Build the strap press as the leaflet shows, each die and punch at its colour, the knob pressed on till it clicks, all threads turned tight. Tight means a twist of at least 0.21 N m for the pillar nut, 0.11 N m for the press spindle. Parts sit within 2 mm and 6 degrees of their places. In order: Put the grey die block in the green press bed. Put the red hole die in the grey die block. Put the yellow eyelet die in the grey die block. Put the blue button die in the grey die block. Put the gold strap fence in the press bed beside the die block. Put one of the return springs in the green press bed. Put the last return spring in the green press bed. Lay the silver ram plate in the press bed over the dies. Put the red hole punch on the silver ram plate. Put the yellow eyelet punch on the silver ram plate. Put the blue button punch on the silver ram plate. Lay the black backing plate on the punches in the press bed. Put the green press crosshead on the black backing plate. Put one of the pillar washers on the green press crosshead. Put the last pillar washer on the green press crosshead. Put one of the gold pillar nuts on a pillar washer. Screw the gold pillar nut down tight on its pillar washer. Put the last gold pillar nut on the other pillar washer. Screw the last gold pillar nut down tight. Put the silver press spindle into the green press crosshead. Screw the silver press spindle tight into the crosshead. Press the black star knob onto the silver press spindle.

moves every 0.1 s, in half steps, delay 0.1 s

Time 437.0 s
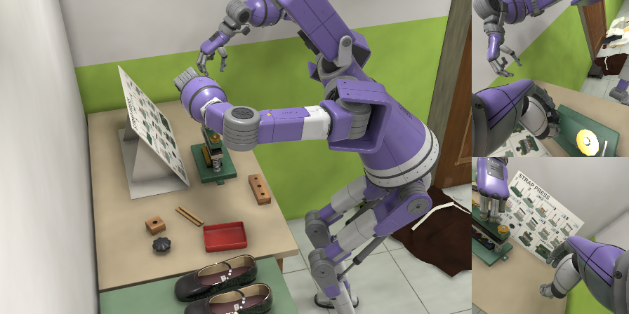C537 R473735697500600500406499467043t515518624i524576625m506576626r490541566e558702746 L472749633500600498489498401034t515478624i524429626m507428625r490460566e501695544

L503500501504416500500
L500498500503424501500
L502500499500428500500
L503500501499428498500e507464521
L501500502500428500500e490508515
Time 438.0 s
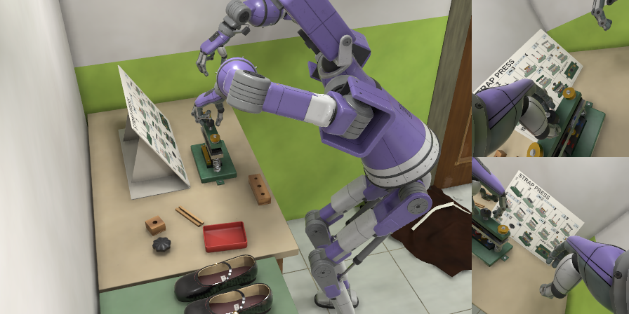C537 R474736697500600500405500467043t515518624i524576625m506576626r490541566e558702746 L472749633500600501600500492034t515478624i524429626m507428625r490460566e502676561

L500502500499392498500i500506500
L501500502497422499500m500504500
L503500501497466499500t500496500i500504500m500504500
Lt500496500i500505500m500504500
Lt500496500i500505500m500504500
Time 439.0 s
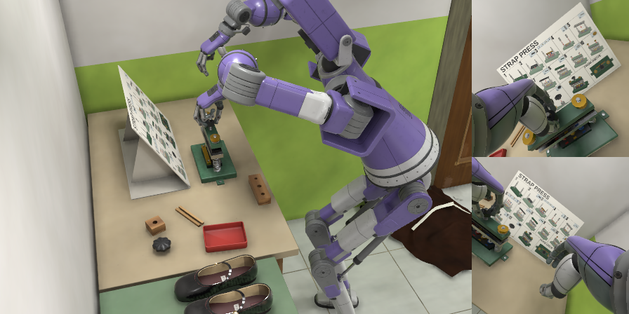C537 R474736697500600500406499467043t515518624i524576625m506576626r490541566e558702746 L472749633500600500599500511020t516471624i524437625m506435625r490460564e501678564

L499500498502608499500r500500497
L497500499502602499500e517520430
L497500499503590501500t499484495r500500497e514512454
L497500499503580501500
L496500500502576499500i498507497r500499497
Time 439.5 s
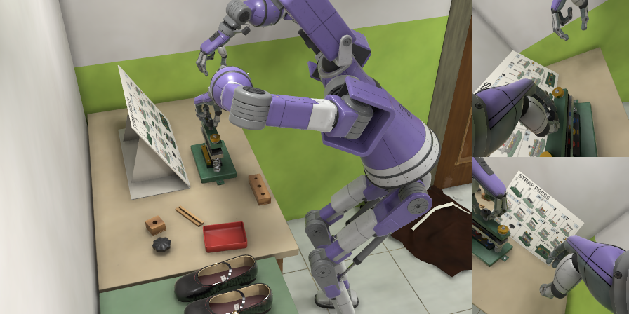C537 R474736697500600500406499467043t515518624i524576625m506576626r490541566e558702746 L472749633500600499562500422019t516471624i524439625m506435625r490460559e505684542

L496500500502578499500e490546490
L496500500500580500500
L494498501500586500500r500499499
L494500501502594499500
L495500503502604499500e468552567
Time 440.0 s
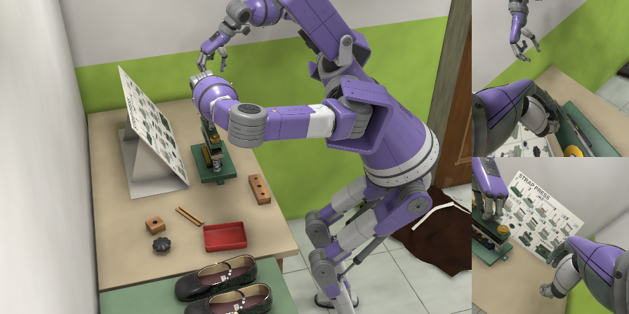C537 R474736697500600500405499467043t515518624i524576625m506576626r490541566e558702746 L472749633500600499492499400019t517471624i524438625m506436625r490458557e500699545

L495500503502608499500t497483495r500499499
L496500505500612500500e474518607
L496500505500612500500
L498500505500610500500
L498500505499608498500t496485495i499510497e500494623
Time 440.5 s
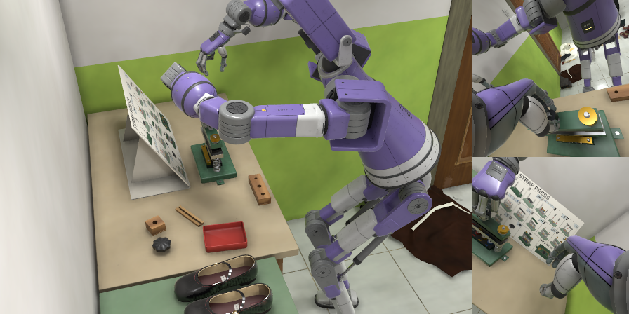C537 R474735697500600500406500467043t515518624i524576625m506576626r490541566e558702745 L472749632499600500412500453019t517470624i524437625m506435625r490457556e494705572

L499498507499574498500
hold
L501500506500508500500
hold
L501498506
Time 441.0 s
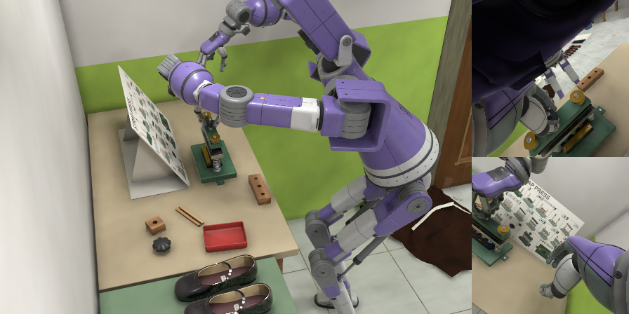C537 R473736697500600500406500467043t515518624i524576625m506576626r490541566e558702745 L472749632500600500400500495019t517470624i525437625m506435625r490457556e495704582

Lt496487496i498507498m500506498
Lt498495498i499503499m500503499
Lt500501500i500499500m500499500
Lt500501500m500499500
Lt500501500i500498500m500498500
Lt500502500i500498500m500498500
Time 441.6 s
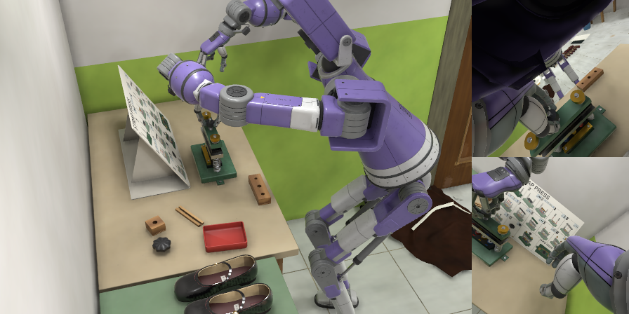C537 R473736697500600500405500467043t515518624i524576625m506576626r490541566e558702746 L472749633500600500400500495023t517472624i525435625m506434625r490457556e495704583

L501500502t499504500i500496500m500495500
Lt498505500i499494500m500496500r500502505
Lr500501505
Lr500500506
Li499500500r500501506
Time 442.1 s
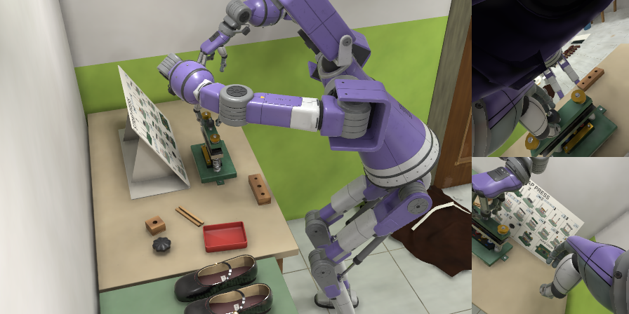C537 R473736697500600500405500467043t515518624i524576625m506576626r490541566e558702746 L472749633500600500400500495034t516477624i524428625m506429625r490458561e495704583

hold
L500500500500496500500
L500500500500462500500r500500501
L499500498500420500500r500500501e496502413
L498500496500398500500
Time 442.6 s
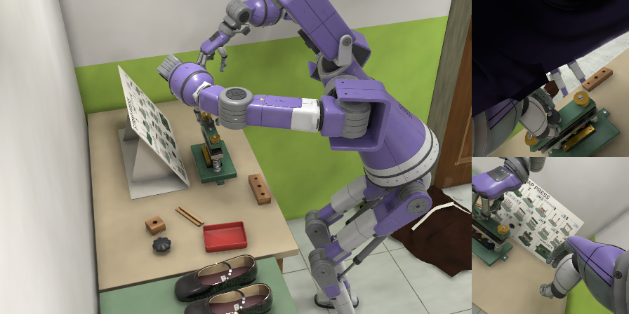C537 R473736697500600500406500467043t515518624i524576625m506576626r490541566e558702746 L472749633500600500406500467034t515478624i523429625m506429625r490460566e494704574

L499498498500390500500
L500498500502388499500e521488382
L502498499502388499500
L502498499503390501500
L501498502503394501500e535438431
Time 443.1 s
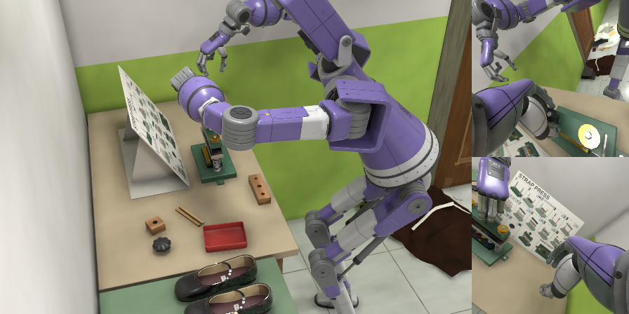C537 R473736697500600500406500467043t515518624i524576625m506576626r490541566e558703746 L472749633500600498468498405034t515478624i523429625m506429625r490460566e497702551

L501498502504402500500
L502498499504416500500e529414487
L502500499502426499500
L500498500500426500500e519428519
L501500502500426500500e505470518
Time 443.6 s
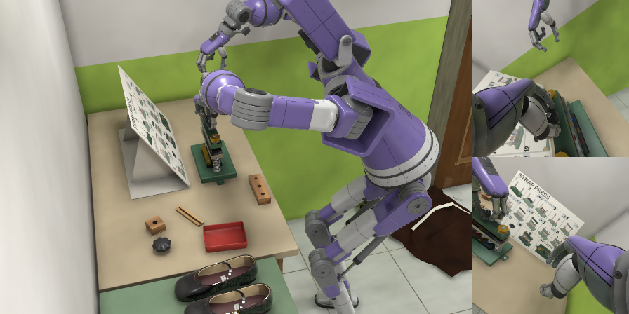C537 R474736697500600500406500467043t515518624i524576625m506576626r490541566e558702746 L472749633500600500552500415034t515478624i523429625m506429625r490460566e506679544

L501500502500426500500e490508515
L500500500500416500500
L498500501500400500500
L499500503500392500500
L499498503498388501500i500501500m500501500
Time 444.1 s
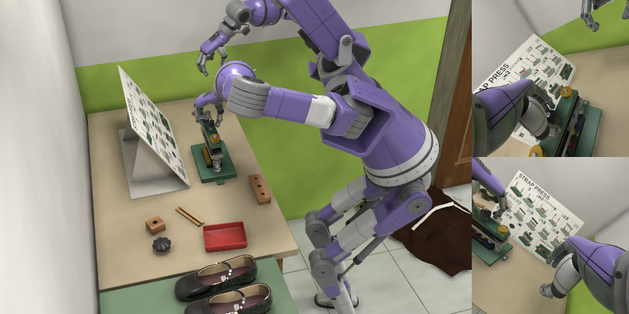C537 R474736697500600500405500467043t515518624i524576625m506576626r490541566e558702746 L472749633501600500598499481034t515478624i523429625m506429625r490460566e503678556

L500500500498390501500t500496500i500505500m500505500e491486605
L502500499498390501500
L502500499498422501500i500505500m500505500
L503500501497464499500t500497500i500505500m500505500
Lt499497500i500505500m500505500
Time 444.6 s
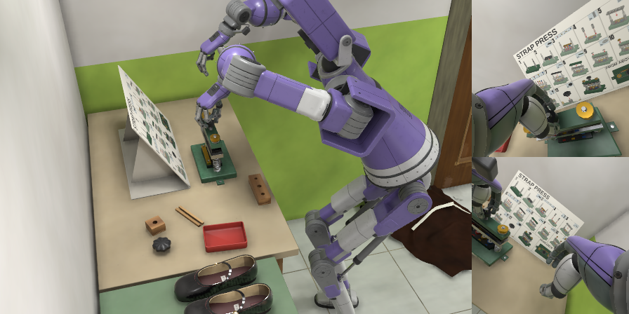C537 R473736697500600500405500467043t515518624i524576625m506576626r490541566e558702746 L472749633499600500584501554024t516474624i523435625m506434625r490460566e501677576

Lt499497500i500505500m500499500
L501502502500532500500t500499499i500501499m500501499
L501502502502576499500t500492498i499504498m500505498r500500498e505492434
L501500497502604499500t501487497i499507498m500509497r500500497
L501498497500610500500t501484496i499508498m500510497e510510397
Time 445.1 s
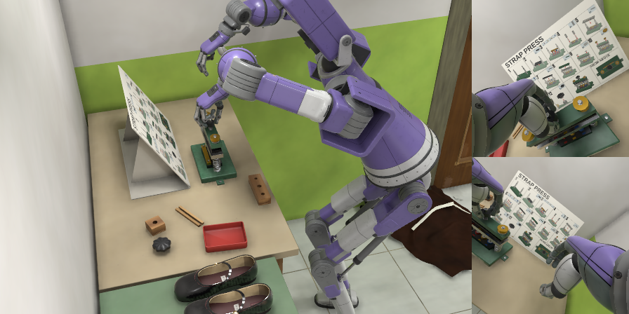C537 R473736697500600500406499467043t515518624i524576625m506576626r490541566e558702746 L472749633500600500599500511020t516472624i523438625m506436625r490460564e502677564

L502500499500610500500r500500497
L500500500500612500500r500500497e516526407
L499500498502602499500e517518427
L499500498502586499500r500500497
L497500499503578501500e505522468
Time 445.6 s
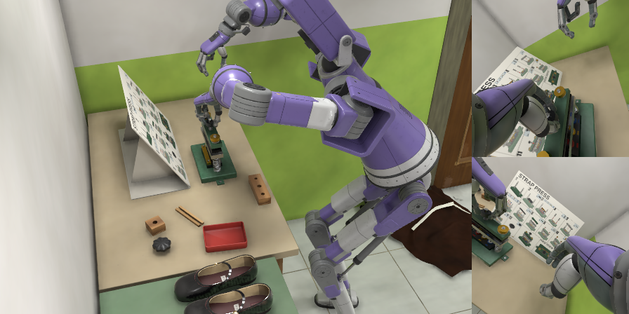C537 R474735697500600500406499467043t515518624i524576625m506576626r490541566e558702746 L472749633500600499568499427019t517472624i524439625m507436625r490460560e505682544

L497498499503576501500t499484495r500499497
L497498499502574499500e490544490
L496500500502574499500
L496500500500582500500r500499498
L496498500500592500500
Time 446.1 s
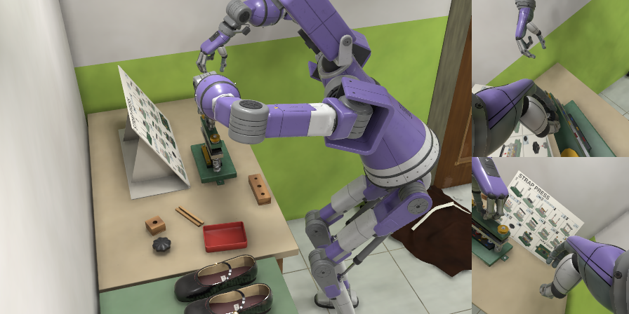C537 R474735697500600500405499467043t515518624i524576625m506576626r490541566e558702746 L472749633500600500512500401019t517472624i524439625m507437625r490459557e503691542

L496500500502602499500e468550563
L496500500502608499500
L496500502500608500500t497484496r499499500
L496500502500610500500e477512617
L497500504500612500500
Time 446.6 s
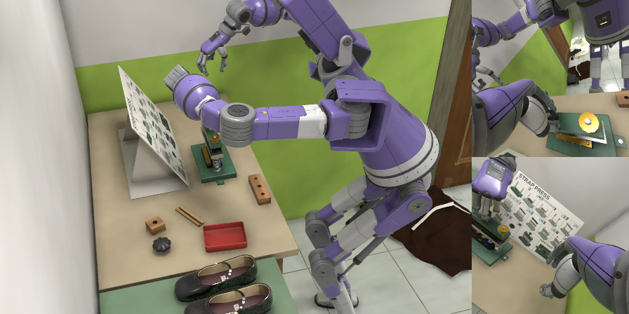C537 R474735697500600500406500467043t515518624i524576625m506576626r490541566e558702745 L472749633499600500420500440019t518471624i524438625m507436626r489457556e495704564

L497500504500612500500t496485495i499509497
L498500505499584498500
L498500505497540499500
hold
hold
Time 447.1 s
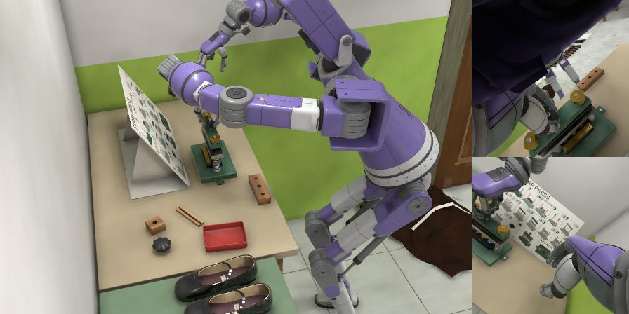C537 R474736697500600500406500467043t515518624i524576625m506576626r490541566e558702745 L472749633500600500400500494019t518471624i525438625m507436626r489457556e495704582

Lt496486496i498508498
Lt498493498i499504499m499505498
Lt500501500i500500499m500500501
Li500499500m500499500
Lt500502500i500499500m500498500
Lt500502500i500498500m500498499
Lt500503500i500498500m500497500
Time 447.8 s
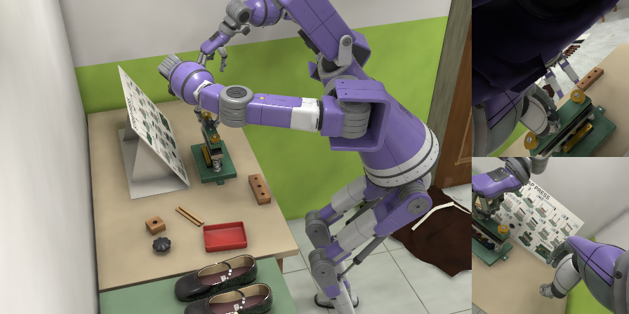C537 R473736697500600500405500467043t515518624i524576625m506576626r490541566e558702746 L472749633500600500400500494024t518473624i525435626m507434626r489457556e495704583

Lt499505500i499493499m500495499r500502504
Lt498504501m500496500r501503506
Lt498502500i499496500r501503507
Lt498501500r500501506
Lr500500504
